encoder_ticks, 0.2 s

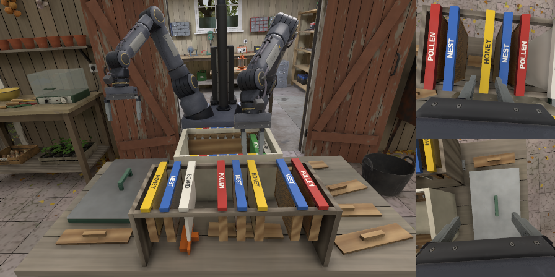R joints 15 4 -11 106 -13 48 -22, 405 -409 343, 26 0 -97, 0 -100 0, 110. L joints -15 45 4 81 -39 47 40, 607 78 285, 34 0 -94, 1 -100 0, 40. Torso joints 558. Base. Camera 1251 -23 639, -90 -6 -43, -4 100 -5
2218,2092,1919,3254,1903,2596,1795,110,1875,2560,2098,2965,1603,2581,2504,40,558,0,0,2048

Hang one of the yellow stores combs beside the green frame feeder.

2218,2093,1919,3254,1903,2597,1795,110,1879,2571,2098,2951,1604,2582,2498,40,558,0,0,2048
